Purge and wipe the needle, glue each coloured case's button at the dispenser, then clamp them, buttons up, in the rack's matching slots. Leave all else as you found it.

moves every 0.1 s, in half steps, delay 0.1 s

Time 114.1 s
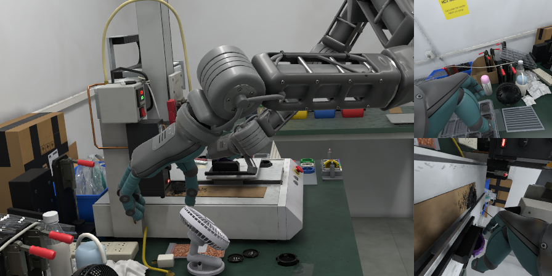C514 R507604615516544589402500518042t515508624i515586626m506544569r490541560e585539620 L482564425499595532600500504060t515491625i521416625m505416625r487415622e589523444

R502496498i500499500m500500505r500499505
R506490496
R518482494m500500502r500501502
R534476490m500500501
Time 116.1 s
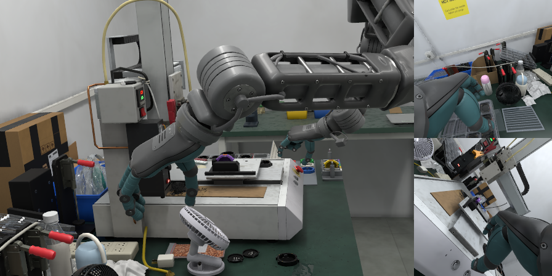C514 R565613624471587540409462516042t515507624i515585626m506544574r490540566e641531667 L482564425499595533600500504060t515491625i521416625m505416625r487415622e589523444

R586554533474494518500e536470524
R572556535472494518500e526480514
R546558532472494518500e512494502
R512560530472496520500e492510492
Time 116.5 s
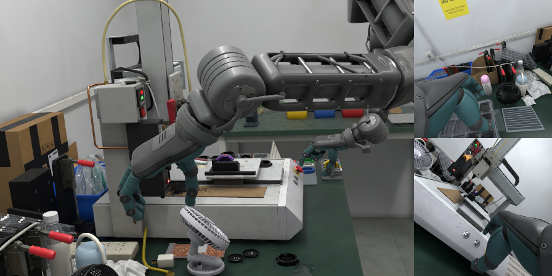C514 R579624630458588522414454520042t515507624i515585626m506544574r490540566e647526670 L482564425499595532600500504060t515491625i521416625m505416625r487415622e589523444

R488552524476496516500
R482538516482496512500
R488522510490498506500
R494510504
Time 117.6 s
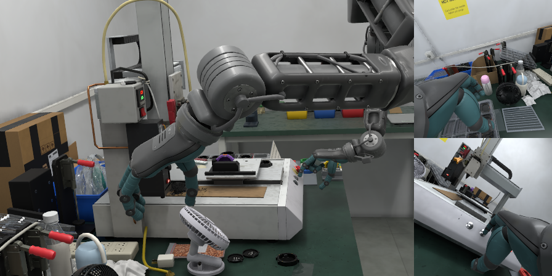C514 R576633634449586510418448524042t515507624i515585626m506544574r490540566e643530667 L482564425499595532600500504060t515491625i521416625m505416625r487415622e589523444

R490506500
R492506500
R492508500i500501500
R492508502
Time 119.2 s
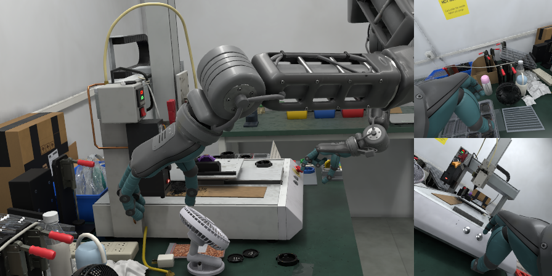C514 R580625633449585509418448524042t515507624i515586625m506544574r490540566e648524672 L482564425499595533600500504060t515491625i521416625m505416625r487415622e589523444

Ri500499500
hold
hold
hold
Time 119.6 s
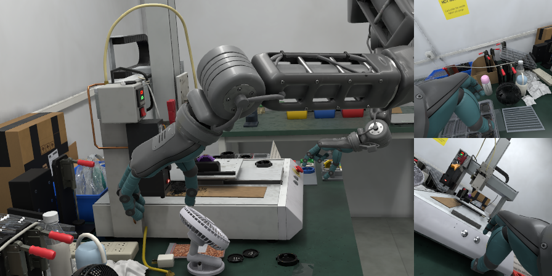C514 R580624633448585509418448524042t515507624i515586625m506544574r490540566e648524672 L482564425499595532600500504060t515491625i521416625m505416625r487415622e589523444

R500500500
hold
hold
hold
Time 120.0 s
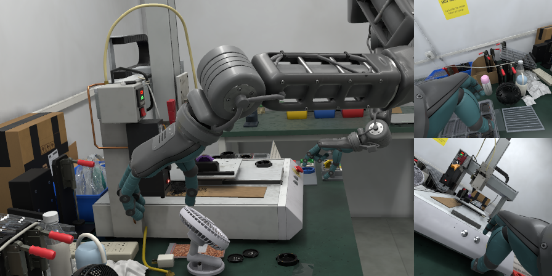C514 R580624633448585509418448524042t515507624i515586625m506544574r490540566e648524672 L482564425499595532600500504060t515491625i521416625m505416625r487415622e589523444

hold
hold
hold
hold
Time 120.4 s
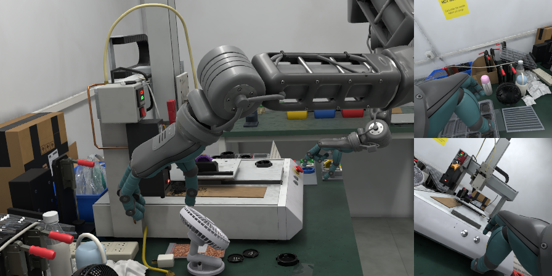C514 R580624633448585509418448524042t515507624i515586625m506544574r490540566e648524672 L482564425499595532600500504060t515491625i521416625m505416625r487415622e589523444

hold
hold
hold
R496486498504492498500t500504500i500495500
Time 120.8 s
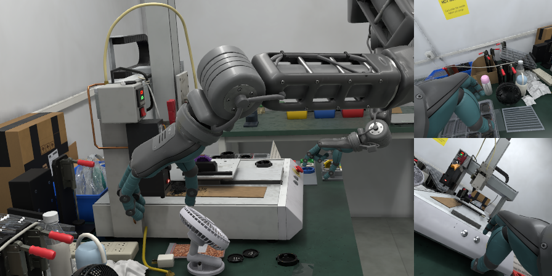C514 R580624633448585509418448524042t515507624i515586625m506544574r490540566e648524672 L482564425499595532600500504060t515491625i521416625m505416625r487415622e589523444

R492470494508482498500t500511500i500488500
R488456494512472496500t500511500i500488500
R486452492512466494500t500510500i500488500
R482448490512464494500t500509500
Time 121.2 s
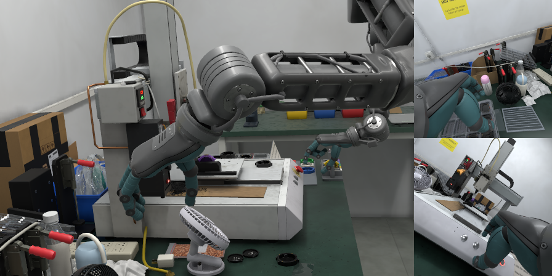C514 R578618631449586507415449509027t515517625i515574625m506544574r490540566e648517678 L482564425499595532600500504060t515491625i521416625m505416625r487415622e589523444

R478448490512464496500t500509500i500495500
R472450488514462496500t500499500i500498500
R464456488514462494500t500503499i500493499m500500499r500500499
R454460486512464494500t500503500i500497500m500500501r500501500
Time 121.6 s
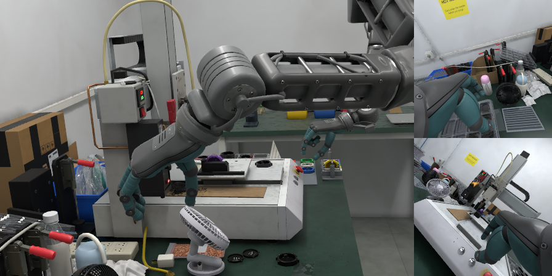C514 R573608629452588503413453482018t515523625i515568626m506544574r490540566e648507684 L482564425499595533600500504060t515491625i521416625m505416625r487415622e589523444

R444466485512464494500t500506499i500497499m500499500r500500499
R432472483512464494500t500503500i500501500m500500501r500500501e468488514
R424476483514464494500t500502499i500497499r500499500e458494512
R418478483514464494500t500498500i499502500r500500501
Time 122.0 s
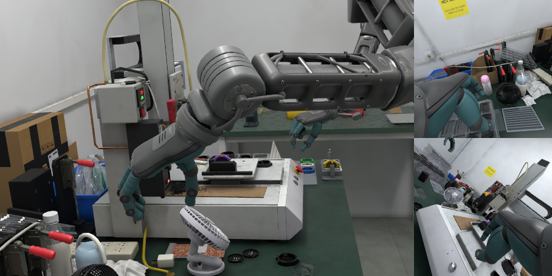C514 R561601626456590499419460457011t515528624i516565625m506543574r490540566e643504687 L482564425499595532600500504060t515491625i521416625m505416625r487415622e589523444

R418480481512462494500t500503500i500498500m500500499r500500499
R418480481512462494500t501507499i501494499m500500497r500500497
R418478481512464496500t501510498i502490498
R418478479512464496500t500497501i500503501m500500501r500500501
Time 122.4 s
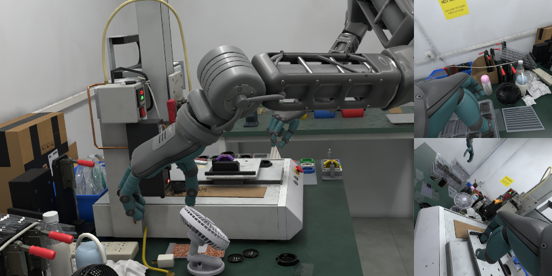C514 R544597622461592496432469434005t516532623i516561624m506543572r490540564e628504689 L482564425499595532600500504060t515491625i521416625m505416625r487415622e589523444

R418482481514464494500
R418484485514464492500i498507502
R420488489514464494500
R424496493514464494500
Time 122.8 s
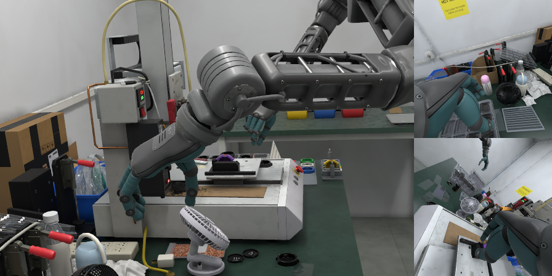C514 R527594619466594495451478416011t515528625i515565626m506543574r490540566e601494688 L482564425499595532600500504060t515491625i521416625m505416625r487415622e589523444

R424502493514464494500
R422508495514464494500
R428512495514466494500
R446510497512474494500e446510461
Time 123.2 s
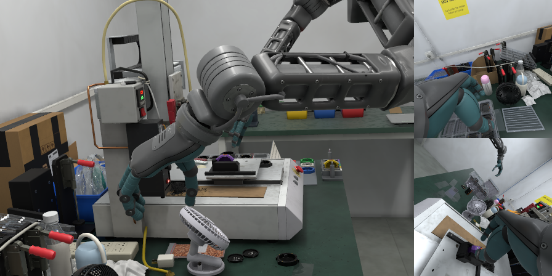C514 R512595617471595496473488404012t515528625i515565626m506543574r490540566e583492680 L482564425499595532600500504060t515491625i521416625m505416625r487415622e589523444

R462506498508482496500e468510472
R484506500e486508486
R494502500500496500500e494500494
Re500500500
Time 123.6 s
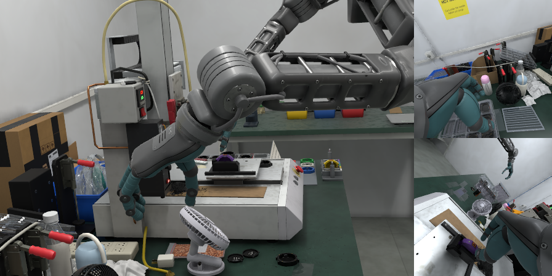C514 R505596617473596497484493402012t515528625i515565626m506543574r490540566e579493676 L482564425499595532600500504060t515491625i521416625m505416625r487415622e589523444

hold
hold
hold
hold
R496508500502500500500
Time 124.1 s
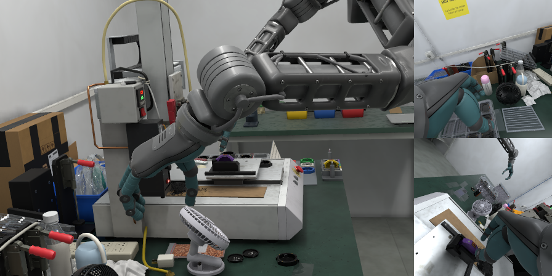C514 R505596617473596497484493402012t515528625i515565626m506543574r490540566e579493676 L482564425499595532600500504060t515491625i521416625m505416625r487415622e589523444

R494516498
R494524496
R496528498
R498522500
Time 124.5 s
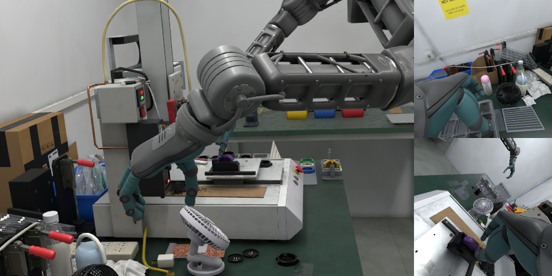C514 R504600617473596498484493401012t515528625i515565626m506543574r490540566e578496674 L482564425499595532600500504060t515491625i521416625m505416625r487415622e589523444

R500516500
hold
hold
hold
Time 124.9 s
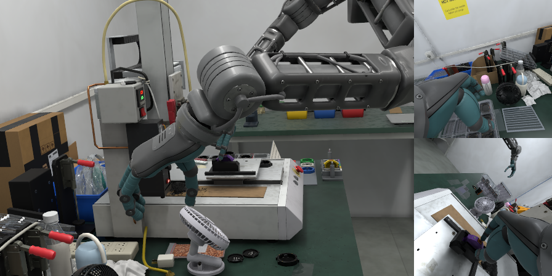C514 R504602617473596498484493401012t515528625i515565626m506543574r490540566e578498673 L482564425499595532600500504060t515491625i521416625m505416625r487415622e589523444

Rt500507500i501493500
hold
Ri501493500
Rt500506500i501493500
Rt500503499i500496499
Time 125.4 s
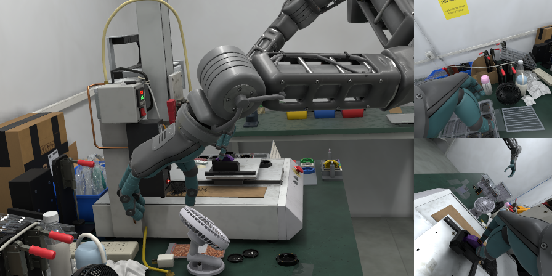C514 R504602617473596498484493401002t515534625i516559627m506543574r490540566e578498673 L482564425499595532600500504060t515491625i521416625m505416625r487415622e589523444

Rt500506498i501493497m500500498r500500498
R500500500m500500497r500500497
R500490500t500509498i501492498m500500497
R500476500t501509498m500500497r500500497
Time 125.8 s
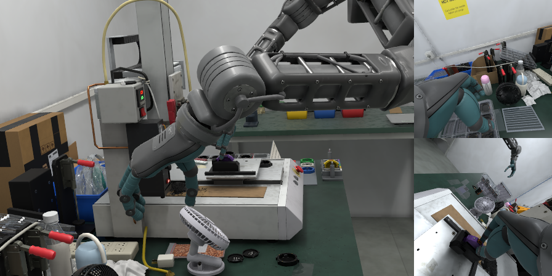C514 R504602617473596498484493401002t515534625i516558626m506544572r490540563e578498674 L482564425499595532600500504060t515491625i521416625m505416625r487415622e589523444

R500464502
R502458502m500500497r500500497
R512462508
R530470518500498500500
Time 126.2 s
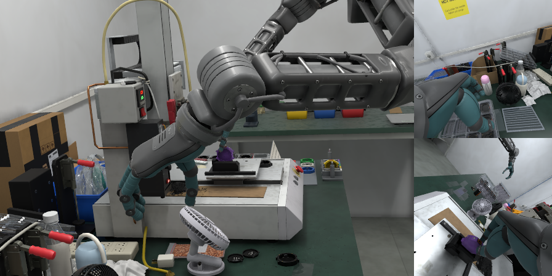C514 R505594617473596498484494401001t515535625i516558626m506544568r490540560e578491677 L482564425499595532600500504060t515491625i521416625m505416625r487415622e589523444

R556484535500494500500m500501498r500501499
R579496549500492500500
R593504555500492498500
R591502553500492498500
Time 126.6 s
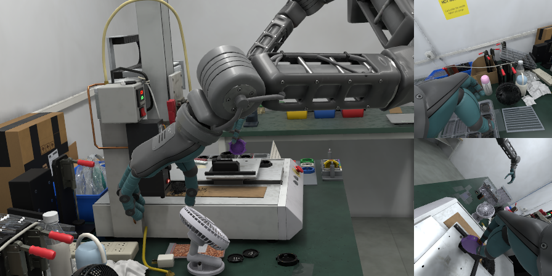C514 R520592626473596497489494401002t515535625i516558626m506545567r490541559e590487685 L482564425499595533600500504060t515491625i521416625m505416625r487415622e589523444

R570500541500492500500
R546500530500494500500
R522502514
hold
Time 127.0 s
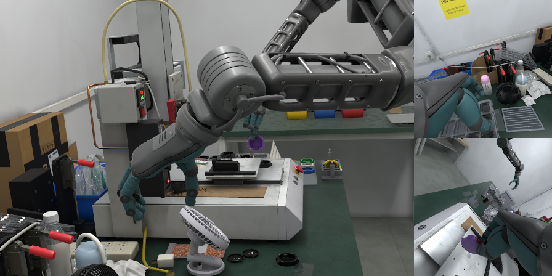C514 R531592633473596496493494400002t515535625i516558626m507545567r490541559e600486690 L482564425499595533600500504060t515491625i521416625m505416625r487415622e589523444

hold
hold
B501497499
B503490496
B506478492
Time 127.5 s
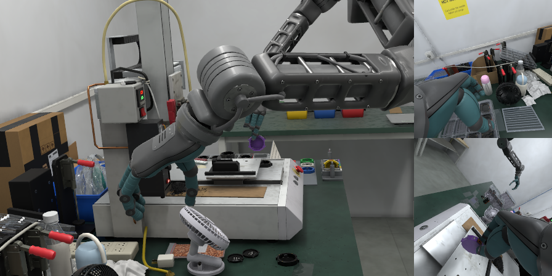C514 R531592633474596496493494400002t515535625i516558626m506545567r490541559e600486691 L482563425499595532600500504060t515491625i521416625m505416625r487415622e589523445

R502498504 B510465487
B513454483
B516446479
B519440477
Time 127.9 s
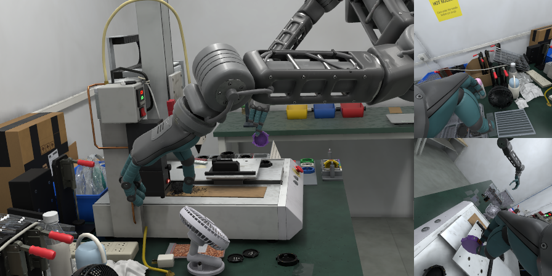C514 R537592651473596497489494401002t515535625i516558626m507545567r490541559e610486709 L480563446500595533600500500060t515491625i521416625m505416625r487415622e587523464

B521437476
B523435475
B524436475
B524439476
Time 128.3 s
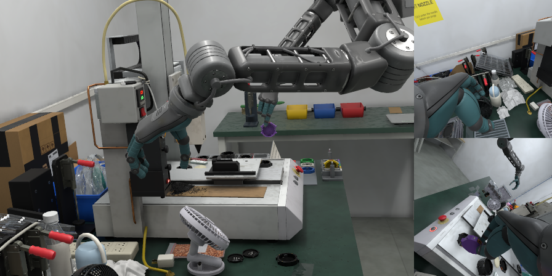C514 R548592684473596499482494402002t515535625i516558626m507545567r490541559e624486737 L476564482503595532600500493060t515491625i521416625m505416625r487415622e584523493

B522444478
B520452481
B518461484
B514472488
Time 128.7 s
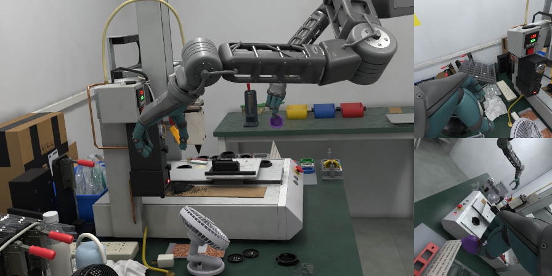C514 R557592712473596501476494403002t515535625i516558626m507545567r490541559e636486758 L474564515505595532599500487060t515491625i521416625m505416625r487415622e582523517

B508483493
hold
hold
hold
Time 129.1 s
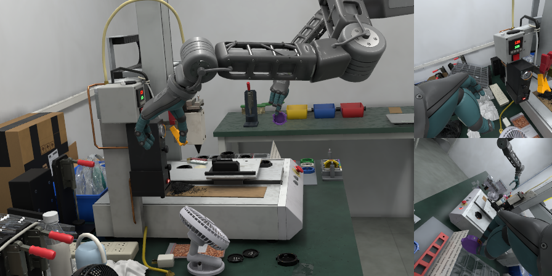C514 R560592719473596501474494404002t515535625i516558626m507545567r490541559e639486762 L474564524505595532599500486060t515491625i521416625m505416625r487415622e582523523

hold
hold
hold
R522512506500498498500
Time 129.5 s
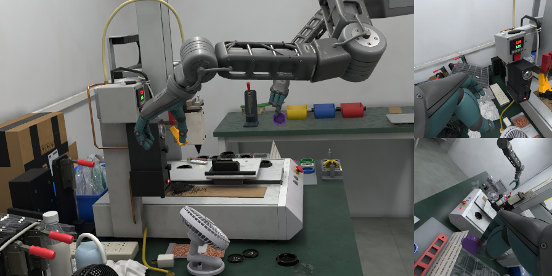C514 R560592719473596501474494404002t515535625i516558626m507545567r490541559e639486762 L473564523505595532599500486060t515491625i521416625m505416625r487415622e581523522

R546526516498498496500
R568540521498496494500
R576546525498496494500
R582548527498496494500
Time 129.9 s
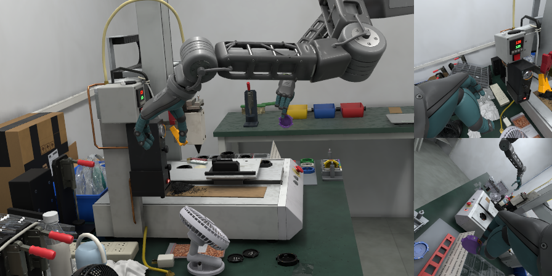C514 R570598722476597500476494403002t515535625i516558626m507545567r490541559e646489762 L473564524505595532599500486060t515491625i521416625m505416625r487415622e582523522

R586550529496496492500
R584548527496494492500
R582548527498494492500
R582548527498494494500
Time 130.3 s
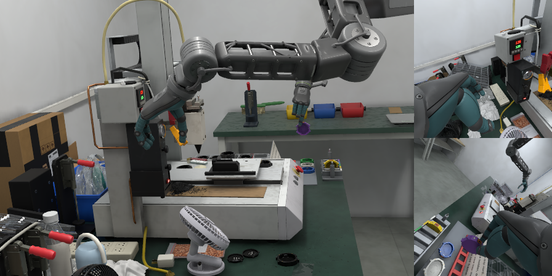C514 R588608727481598496479492403002t515535625i516558626m507545567r490541559e655493761 L473564524505595532599500486060t515491625i521416625m505416625r487415622e582523522

R582550527498496494500
R572554521498496494500
R560560513498496494500
R542564506
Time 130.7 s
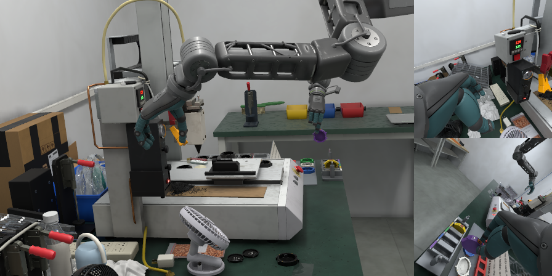C514 R604619732485599494482492402002t515535625i516558626m507545567r490541559e659499759 L473564524505595532599500486060t515491625i521416625m505416625r487415622e582523522

R532566500500498496500
R522554498
R512536498
R508518500
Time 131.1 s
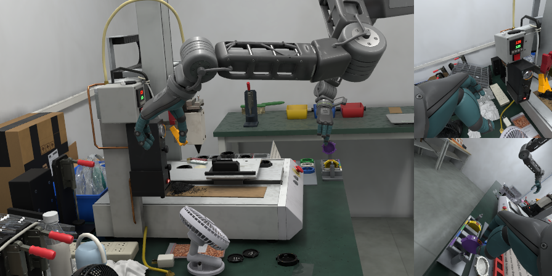C514 R610631732488599493483491402002t515535625i516558626m507545567r490541559e657506756 L473564524505595532599500486060t515491625i521416625m505416625r487415622e582523522

hold
hold
hold
hold
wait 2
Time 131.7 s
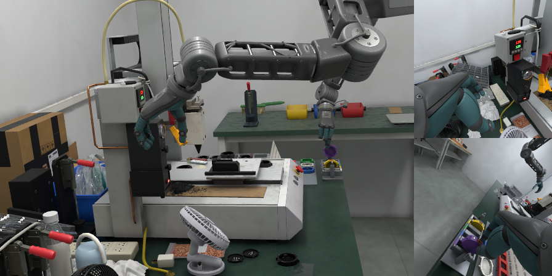C514 R611632732488599494483492402002t515535625i516558626m507545567r490541559e657507756 L473564524505595532599500486060t515491625i521416625m505416625r487415622e582523522

R498502500498500500500
R498506498
R498510494496500498500
R500512492
R500512494
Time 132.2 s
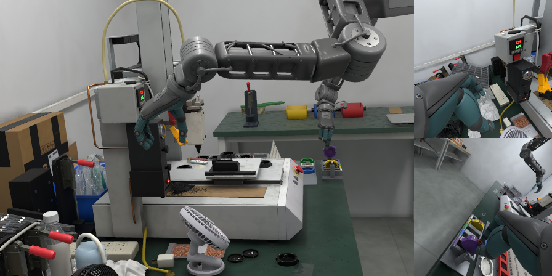C514 R610633731488599492483490402002t515535625i516558626m507545567r490541559e655509755 L473564524505595532599500486060t515491625i521416625m505416625r487415622e582523522

R500510496
R500510496
R500510496
R500512500
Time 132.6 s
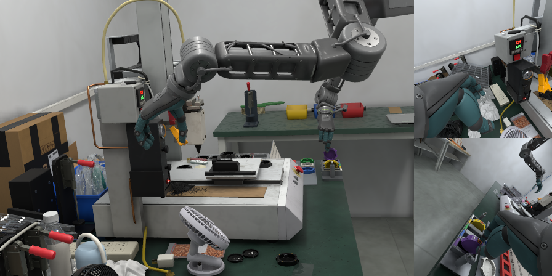C514 R610636730488599492483490402002t515535625i516558626m507545567r490541559e655511754 L473564524505595532599500486060t515491625i521416625m505416625r487415622e582523522

R498512502
R496510502500500502500
R494508502502500504500
R498508502502500508500
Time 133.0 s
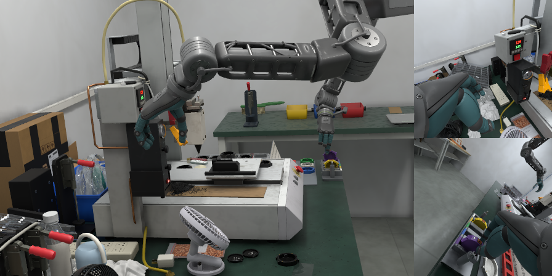C514 R610638730488599492483490402002t515535625i516558626m507545567r490541559e654513753 L473564524505595532599500486060t515491625i521416625m505416625r487415622e582523522

R504508500502500512500
R510510500502500514500
R510510498502500514500
R508508498502500514500
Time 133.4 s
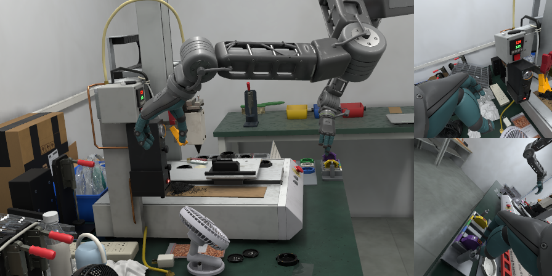C514 R610640730480598493484490402002t515535625i516558626m507545567r490541559e657514751 L473564524505595532599500486060t515491625i521416625m505416625r487415622e582523522

R500498500500500496500t503507498i502491497r500501500
hold
hold
hold
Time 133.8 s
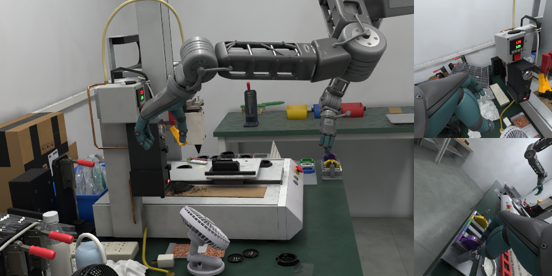C514 R610640731480598494484490402002t516534625i516557626m507545567r490542559e657514752 L473564524505595532599500486060t515491625i521416625m505416625r487415622e582523522

hold
hold
Rt501505499i500495499
Rt500501500i500499500
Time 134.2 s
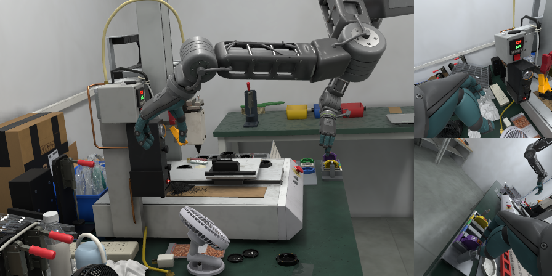C514 R610640730480598494484490402002t515534625i517557626m507545567r490542559e657514752 L473564524505595532599500486060t515491625i521416625m505416625r487415622e582523522

Rt500498500i500502500
Rt500496500i500503500
Rt501495500i500504500
hold
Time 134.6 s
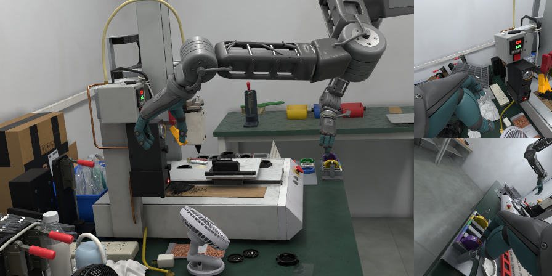C514 R610640730480598493484490402005t515532625i516560626m507545566r490542559e657514752 L473564524505595532599500486060t515491625i521416625m505416625r487415622e582523522

Rt501496500
Rt501497500
Rt501497500i500501499
hold
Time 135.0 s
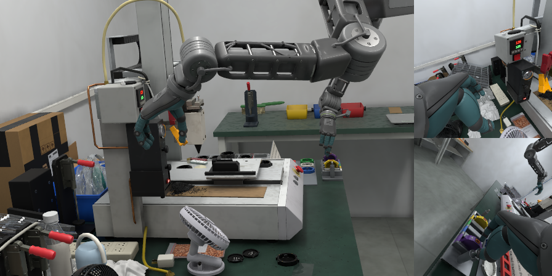C514 R610640730480598494484490402010t515529625i516562627m507545566r490542559e657514752 L473564524505595532599500486060t515491625i521416625m505416625r487415622e582523522

R500498500
R500490500
R500482500
R500474502
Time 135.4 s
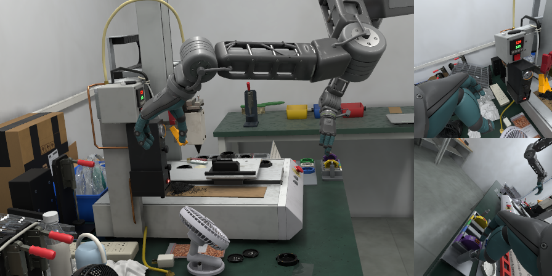C514 R610638730480598494484490402012t515527625i516563626m507545566r490542559e658512752 L473564524505595532599500486060t515491625i521416625m505416625r487415622e582523522

R500472502t500502500m500500501r500500501
R500478500t499503500i499500500m500499503r500499504
R500486500t499504500m500499505r500499505
Ri499499500m500499505r500499505
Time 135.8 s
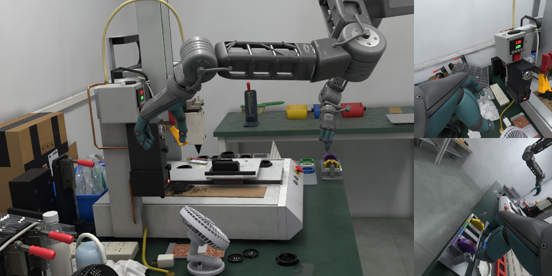C514 R610634730480598494484490402010t515529625i516563626m507544568r490541562e660509754 L473564524505595532599500486060t515491625i521416625m505416625r487415622e582523522

Rr500499503
Rm500500502
Rm500500502
hold
hold
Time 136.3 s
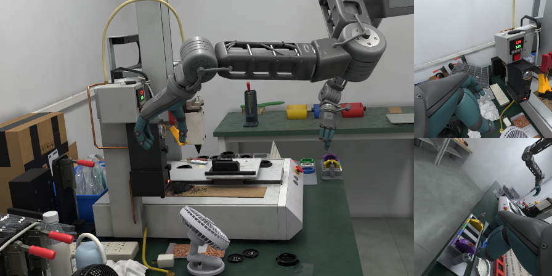C514 R610633730480598493484490402007t515531625i515562626m507543574r490540566e660509754 L473564524505595532599500486060t515491625i521416625m505416625r487415622e582523522

R496490498500510496500t500492500i500509500
R490480494498520492500t500480500i500521500
R484474492496528488500t501479500i500521500
R480478490494534488500
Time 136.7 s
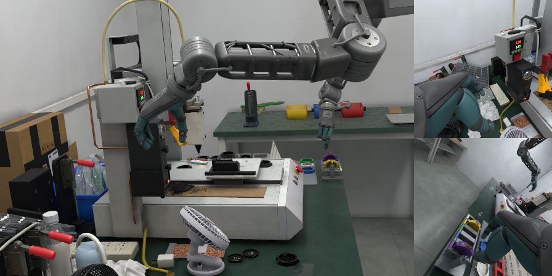C514 R609630730484599494472490405032t515515625i515580626m507543574r490540566e661506756 L473564524505595532599500486060t515491625i521416625m505416625r487415622e582523522

R480484490492536488500t500493499
R482490492490538488500i500502500
R480494492490536488500
R480496490490536488500
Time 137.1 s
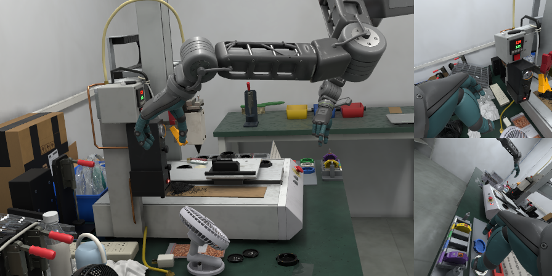C514 R605628728491599491447488416041t515508624i515585626m507543574r490540566e662505756 L473564524505595532599500486060t515491625i521416625m505416625r487415622e582523522

R480498490490536488500
R480498490488538488500
R480500490488538488500
R480500490488538488500
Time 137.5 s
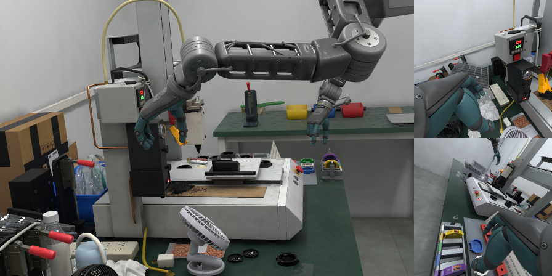C514 R601627726497599485426487434041t515508624i515585626m507543574r490540566e663506755 L473564524505595532599500486060t515491625i521416625m505416625r487415622e582523522

R480500492488536490500
R480500492488536490500
R482502492490536488500
R480502490490536488500
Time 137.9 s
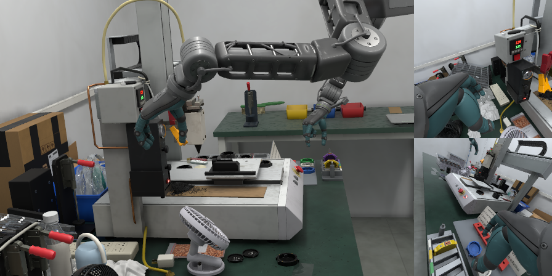C514 R597627724499597477411489457041t515508624i515585626m507543574r490540566e663508754 L473564524505595532599500486060t515491625i521416625m505416625r487415622e582523522

R482504490488536490500
R482506492488536490500
R484508494488536490500
R482512494490536490500
